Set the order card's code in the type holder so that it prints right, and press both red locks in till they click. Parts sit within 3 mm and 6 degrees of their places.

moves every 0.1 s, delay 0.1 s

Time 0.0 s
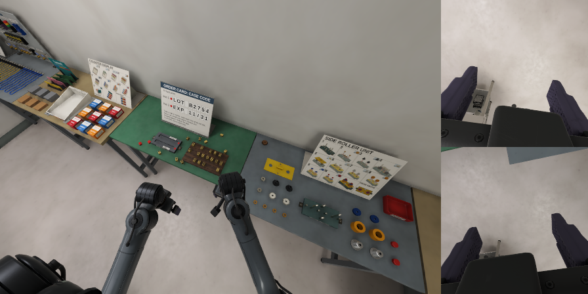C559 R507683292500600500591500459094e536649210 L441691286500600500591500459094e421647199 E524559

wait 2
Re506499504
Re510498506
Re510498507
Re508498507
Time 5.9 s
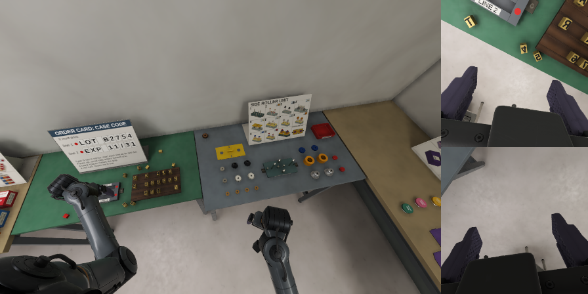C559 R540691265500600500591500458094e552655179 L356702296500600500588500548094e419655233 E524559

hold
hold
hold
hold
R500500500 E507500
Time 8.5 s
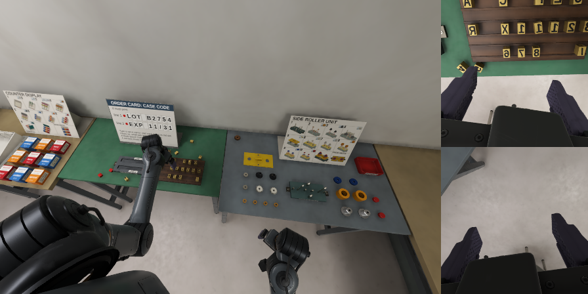C558 R546687251500600500574500432094e532651165 L428701347500600500592500461094e427652257 E542559

L512501503500505500500
hold
hold
hold
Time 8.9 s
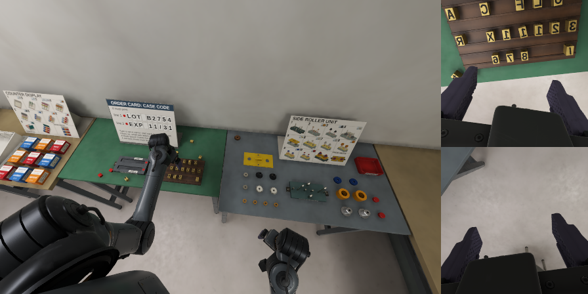C558 R546687251500600500574500432094e532652165 L431702348500600499590500457094e427652258 E542559

hold
L500500500500496500500
L500500500500490500500
L500500500500481500500
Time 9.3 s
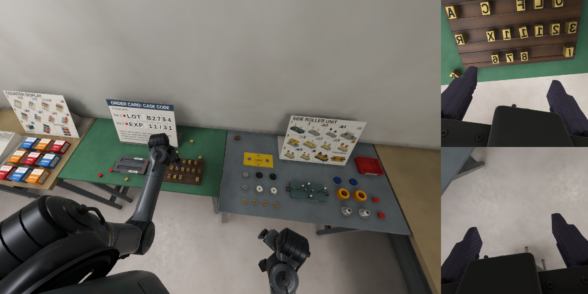C558 R546687251500600500574500432094e532652165 L431702348500600500593500464094e427652258 E542559

L500500500500473500500
L500500500500470500500
L500500500500471500500
L500500500500478500500
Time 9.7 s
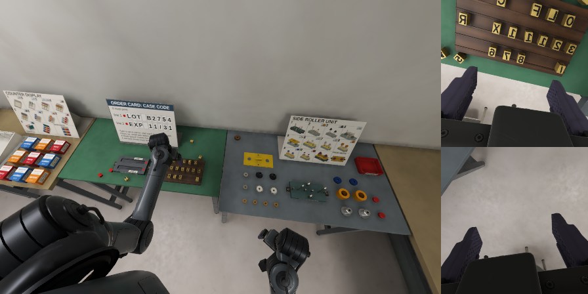C558 R546687251500600500574500432094e532652165 L431702348500600500600500506094e425652259 E542559

L500500500500486500500
L499500500500493500500
hold
hold
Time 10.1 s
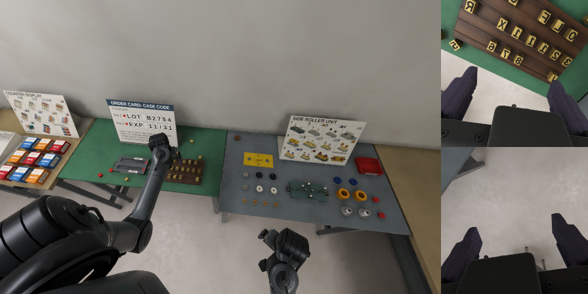C558 R546687251500600500574500432094e532652165 L431702348500600500598500519094e425652260 E542559

hold
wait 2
Le503501497
L502499501500500500460
L505495506500500500460
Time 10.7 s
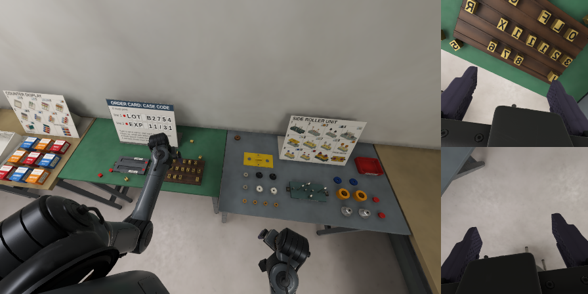C558 R546687250500600500574500432094e532652165 L431702348500600500598500519094e426652259 E542559

L511489514500500500460
L519482524
L526476531
L528473534500500500460e512493535
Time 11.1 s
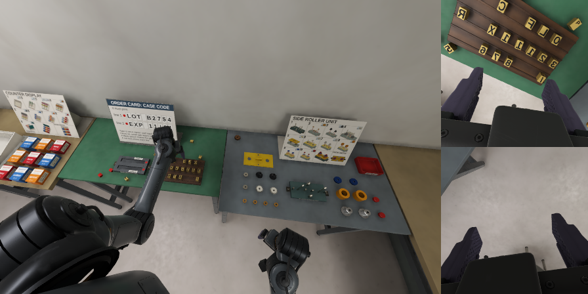C558 R546687251500600500574500432094e532651165 L439694357500600500598500519066e426650270 E542559

L526475532500500500472e517492531
L519483523
L511490513
L505496505
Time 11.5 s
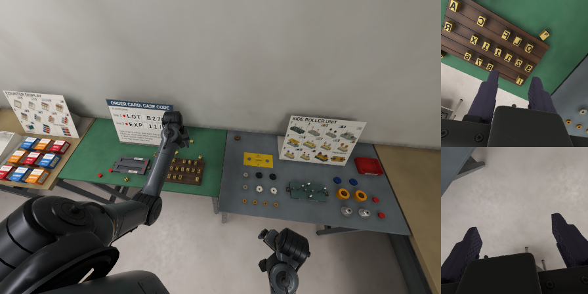C558 R546687251500600500574500432094e532652165 L447686367500600499598500519038e431648280 E542559

hold
hold
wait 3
R500501500
R500504500e499504500 L500504500e500504499
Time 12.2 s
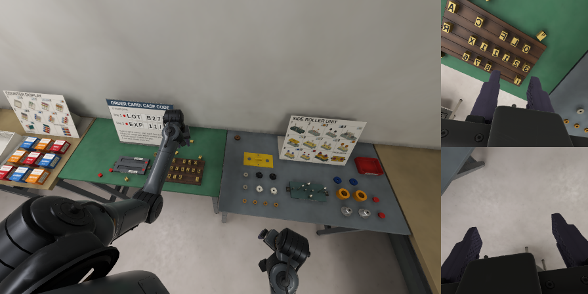C558 R546687251500600500574500432094e532652165 L448686368500600500598500519038e431647281 E542559

R500509500e499510500 L500510500e500510499
R500515500e500516500 L500516499e500516500
R500520500e500519500 L500520500e500520500
R500525500e499521499 L500524500e500521499
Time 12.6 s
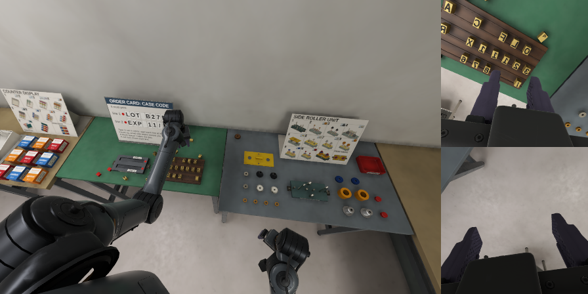C559 R549690252500600500575500434094e536654166 L449689367500600500598500520038e434650280 E542559

R500525500e499521499 L500524500e500521499
R500523500e499521499 L500523500e500521499
R500521500e500521500 L500521500e500521500
R500520500e500521500 L500520500e500521500
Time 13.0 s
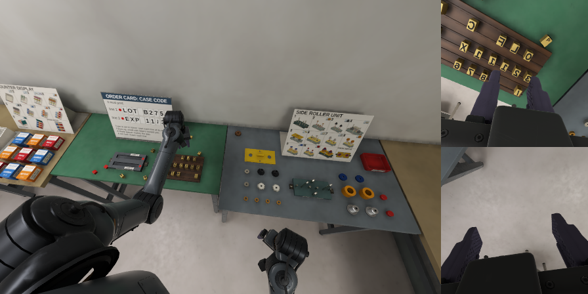C558 R548690257500600500574500433094e533652170 L449689373500600500598500519038e434648286 E542559

R500520500e500521500 L500521500e500521500
R500521500e500521500 L500521500e500521500
R500521499e500521500 L500520500e500521500
R500521499e500521500 L500520500e500521500
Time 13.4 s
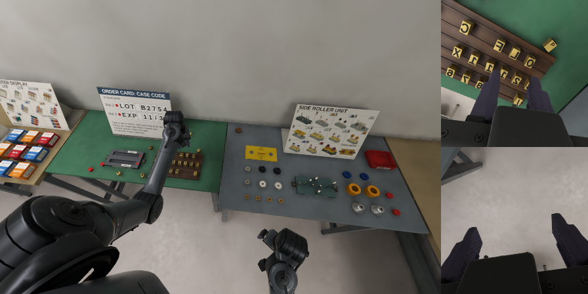C558 R547691252500600500574500433094e533654165 L447690368500600500598500520038e432649280 E542559

R501520500e501521500 L500520500e500521500
R501520500e501521500 L500521500e500521500
R500520500e500521500 L500520500e500521500
R499520500e500521500 L500520500e500521500
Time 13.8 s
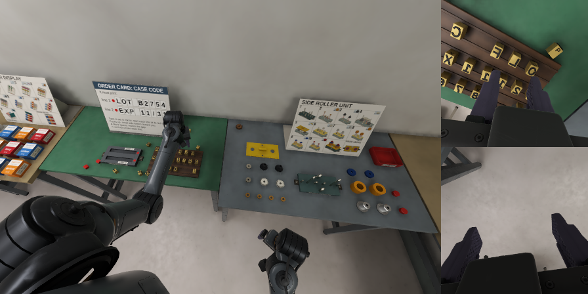C559 R551694248500600500574500433094e536657162 L452693365500600500598500519038e436653278 E542559

R500521500e500521500 L500521500e500521500
R500519500e501521501 L500519500e500521500
R500514500e503520501 L500514500e499520501
R500508501e502513501 L500508500e499513501
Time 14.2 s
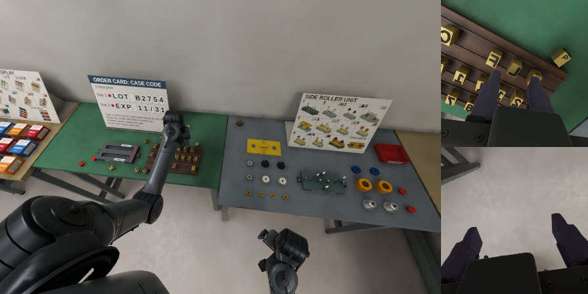C559 R547692249500600500574500432094e532655163 L448691366500600500598500519038e432651279 E542559

hold
hold
hold
R500501499
hold
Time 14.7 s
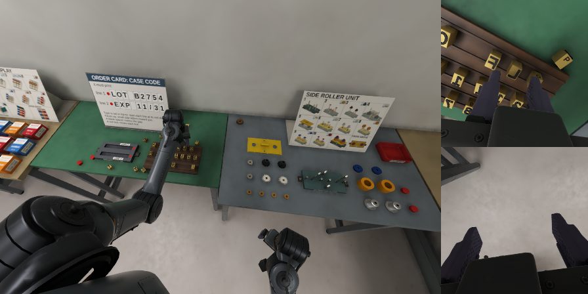C559 R553692252500600500574500433094e540657166 L453691367500600500598500520038e438653280 E542559

L500501500500498500500
L499501500500492500500
L499501500500482500500
L498502501500469500500
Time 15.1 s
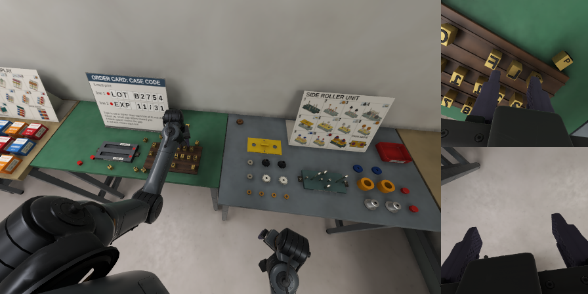C559 R554692252500600500574500433094e540657166 L453691367500600500596500529038e437652281 E542559

L497502501500460500500
L497502501500456500500
L497502500500455500500
L498502500500456500500
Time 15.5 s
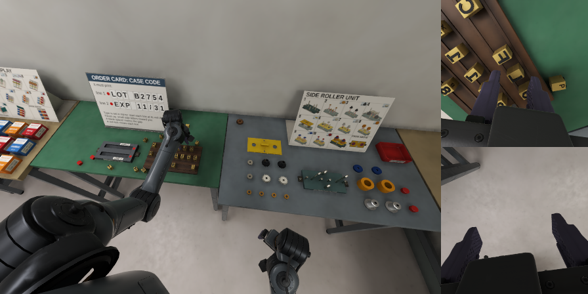C559 R553692252500600500574500433094e540657166 L452692368500600500562500578038e434652283 E542559

L498502500500462500500
L498501501500472500500
L499501501500483500500
L500501500500493500500
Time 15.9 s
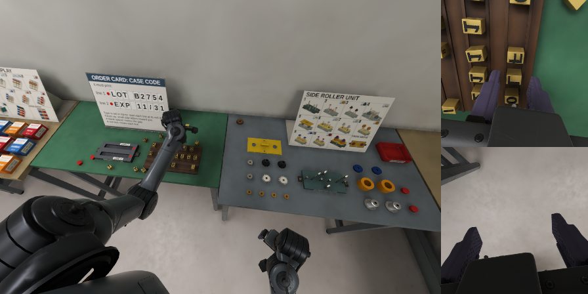C559 R553692252500600500574500433094e540657166 L451693368500600500516500599038e433651284 E542559

hold
L500500500
hold
L500502500500500500500
L500506499500498500500
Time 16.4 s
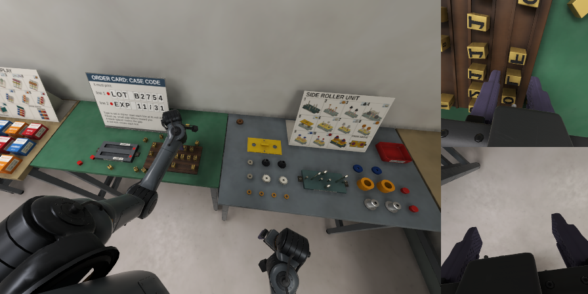C559 R553692252500600500574500433094e540657166 L451693368500600500513500599038e433651284 E542559

L500511499500497500500
L500513500500497500500
L501512500
L501508500
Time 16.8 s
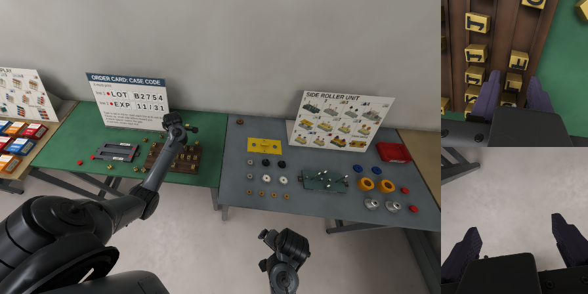C559 R553692252500600500574500433094e540657166 L451698368500600500509500600038e435651283 E542559

L500504500500500500463
hold
hold
hold
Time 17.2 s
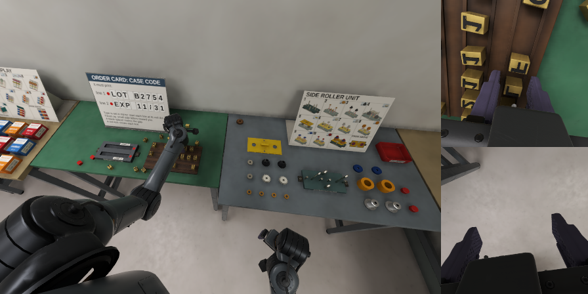C559 R553692252500600500574500433094e540657166 L451699368500600500509500600026e436651283 E542559

hold
hold
L500497500
L500489500
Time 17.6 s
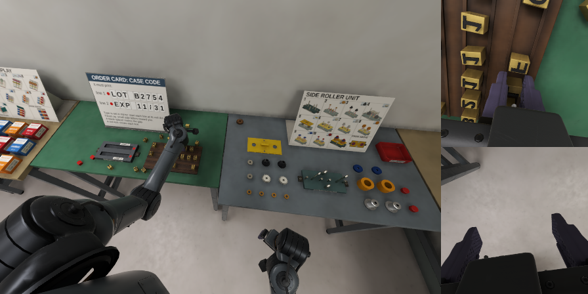C559 R554692252500600500574500433094e540657166 L451699368500600500509500600021e436651283 E542559

L497479500
L489473501501500500500
L477475500
L460487500501500500500
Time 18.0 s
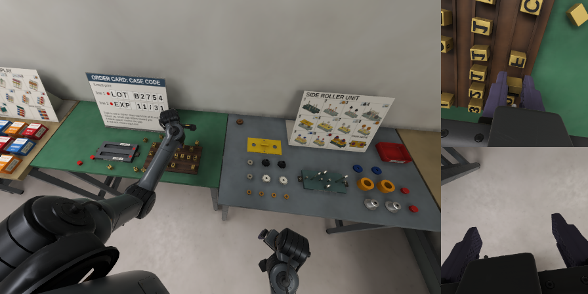C559 R554692252500600500574500433094e540657166 L446689368500600501509499600021e429651284 E542559

L447496500502501500500
L439500500503501500500
L436500500503501500500
L435500501503500500500
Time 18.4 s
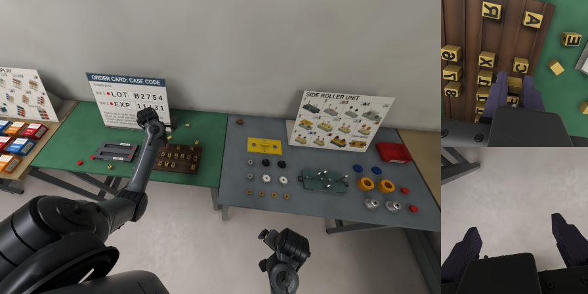C559 R553692252500600500574500433094e540657166 L421688368501600505510495599021e424651281 E542559

L435500501503500500500
L435500501503501500500
L437503501503501500500
L439510501503501501500
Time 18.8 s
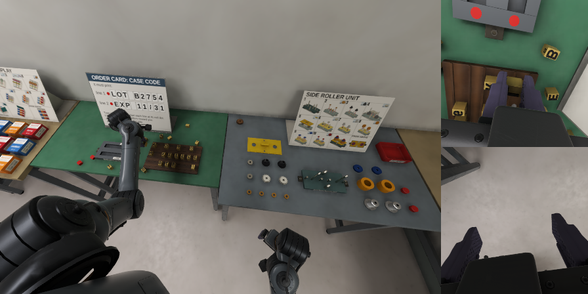C559 R553692252500600500574500433094e540657166 L392688368502600509511491599021e422650283 E542559

L447513501503500501500
L462509500502500500500
L478502501
L491500501
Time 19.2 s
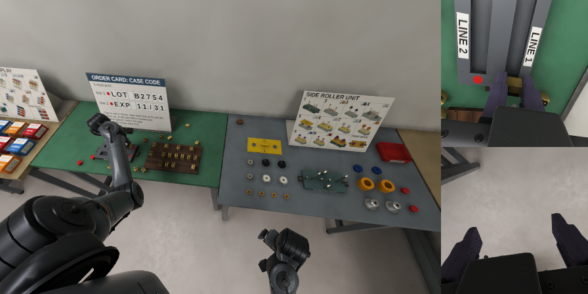C559 R553692252500600500574500433094e540657166 L375692368502599512511488599021e421648287 E542559

hold
hold
hold
L501505500
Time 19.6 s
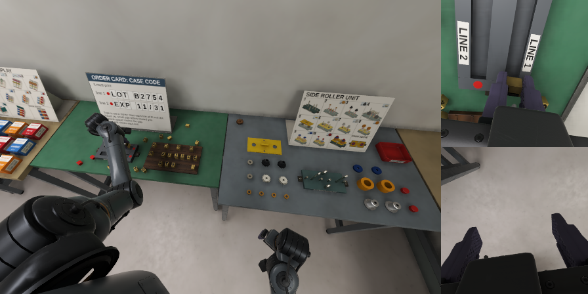C559 R553692252500600500574500433094e540657166 L375692368502599512511488599021e420648287 E542559

L501510500
L502510500
L501508500
L500504499
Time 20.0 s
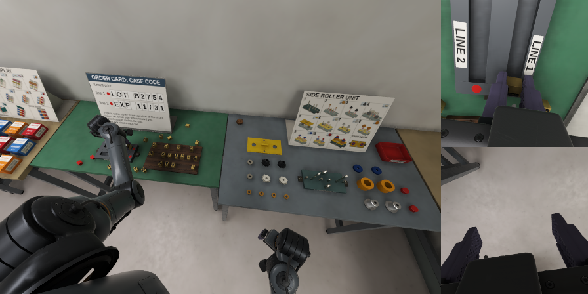C559 R554692252500600500574500433094e540657166 L375696368502599512511488599021e422648288 E542559

L500502498
L501502499497500501500
L501504500492500501500
L500504501491500501500
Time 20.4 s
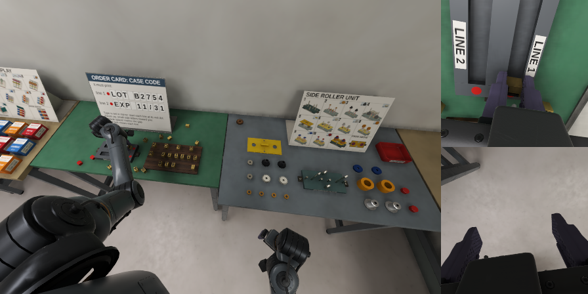C559 R554692252500600500574500433094e540657166 L375697368501600507511493599021e420647288 E542559

L500504501493500501500
L501503500
L501503500
hold
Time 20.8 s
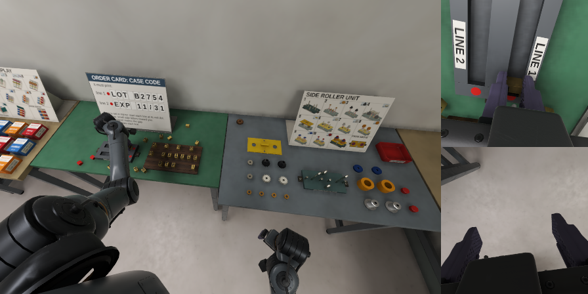C559 R553692252500600500574500433094e540657166 L375699368500600500511500599021e417646290 E542559

hold
L500502500500500500516
hold
hold
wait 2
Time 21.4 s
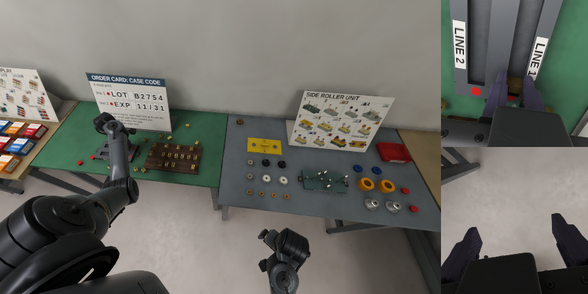C559 R553693252500600500574500433094e540657166 L375699368500600500511500599032e417646290 E542559

hold
L504494500
L512484500
L525481500
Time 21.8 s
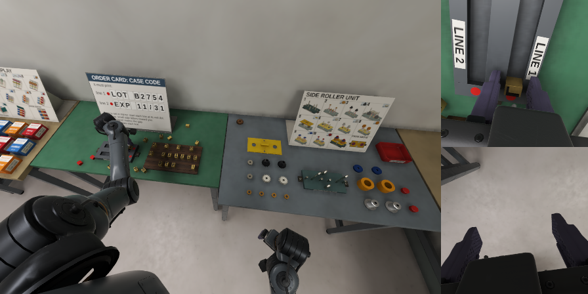C559 R553692252500600500574500433094e540657166 L377697368500600500511500599037e417646289 E542559

L541487499
L553495498500499500500
L559499499
L560500499
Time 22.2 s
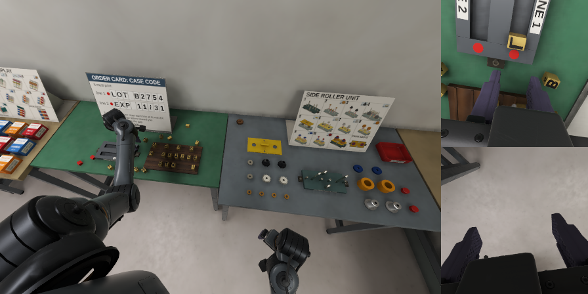C559 R554692252500600500574500433094e540657166 L396692368500600500511500599037e420649284 E542559

L560500499
L560500499500499499500
L560500499
L561500499500499499500
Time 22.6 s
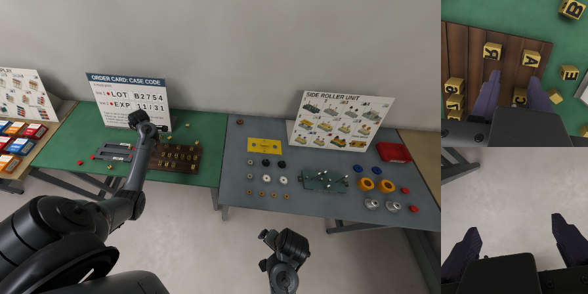C559 R553692252500600500574500433094e540657166 L422692367500600500510500600037e425651282 E542559

L561501499
L558502499499499500500
L555501499
L545500499
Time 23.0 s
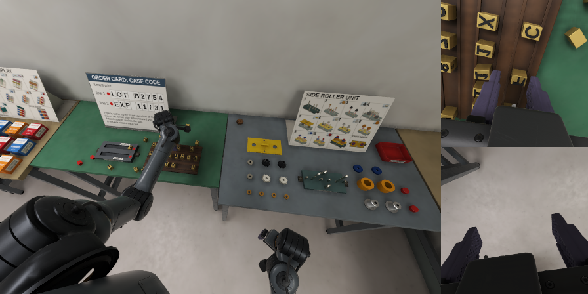C559 R554692252500600500574500433094e540657166 L448693367500600500508500600037e431651284 E542559

L531500499
L517500500
hold
hold
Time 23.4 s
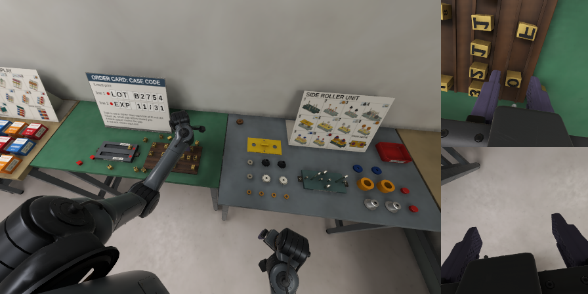C559 R553692252500600500574500433094e540657166 L460693367500600500508500600037e435650286 E542559

hold
hold
L500505499500498500500
L500510499500496500500
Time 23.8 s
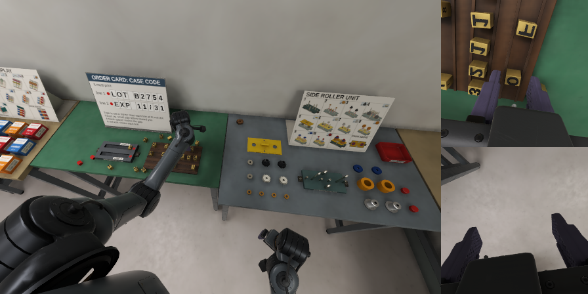C559 R553692252500600500574500433094e540657166 L460693367500600500508500600037e435650286 E542559

L500514499500496500500
L500514499
L501510500
L500505500501500500463
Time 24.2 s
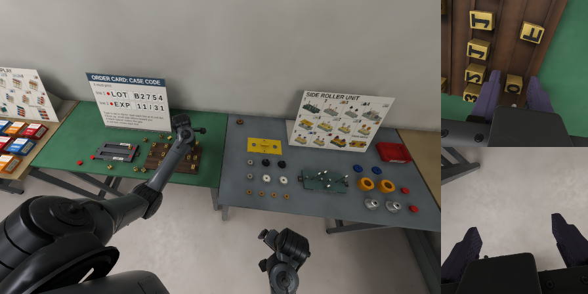C559 R553692252500600500574500433094e540657166 L460699366500600500504500600037e438651284 E542559

hold
L500501500500500500500
hold
hold
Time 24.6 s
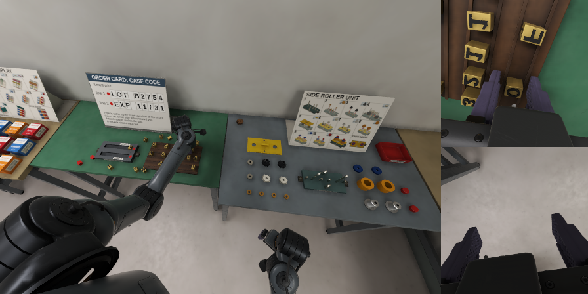C559 R553692252500600500574500433094e540657166 L460700366500600500504500600033e438651284 E542559

L500499500
hold
hold
L500499500
L500491499
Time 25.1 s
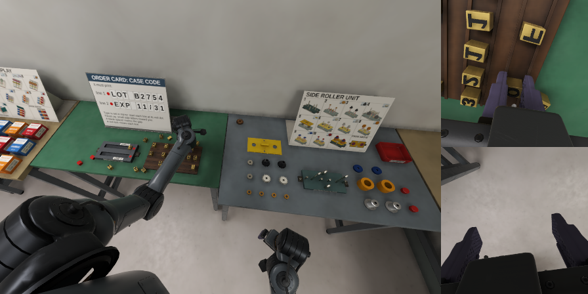C559 R553692252500600500574500433094e540657166 L460699366500600500504500600021e438651284 E542559

L500482499
L499474500
L497470501
L488477501
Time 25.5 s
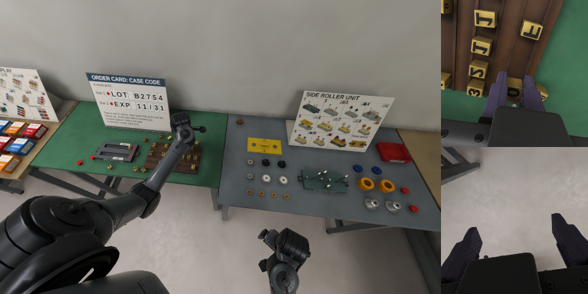C559 R553692252500600500574500433094e540657166 L460691366500600500504500600021e432650287 E542559

L476490501501501500500
L460498501
L447500501502501500500
L440499502503501500500
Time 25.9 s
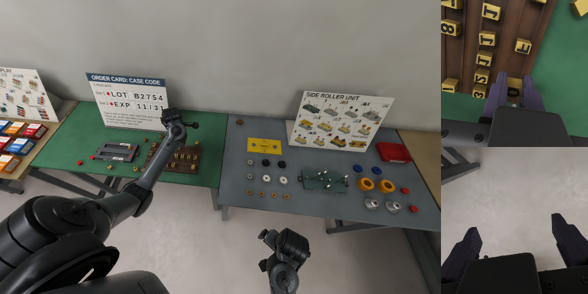C559 R554692252500600500574500433094e540657166 L447686367500600502505498600021e426650284 E542559

L438500501502502500500
L438500501502502500500
L438500502503501500500
L438501502503501501500
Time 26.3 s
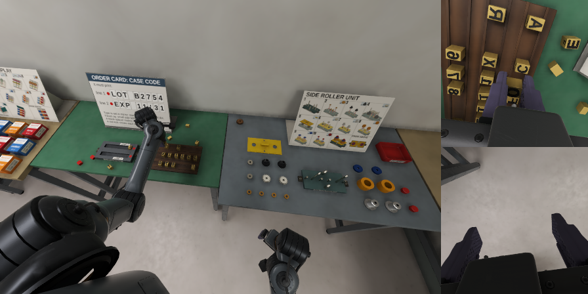C559 R553692252500600500574500433094e540657166 L420686367501600506507494600021e422651280 E542559

L438501502502502501500
L438500502502502500500
L438500502503501500500
L441505502502501501500
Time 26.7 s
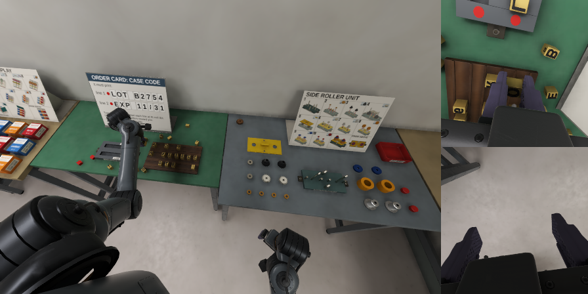C559 R553692252500600500574500433094e540657166 L392686368502600509509491599021e420650283 E542559

L446510502502501501500
L460512502502501500500
L476512501
L490508501
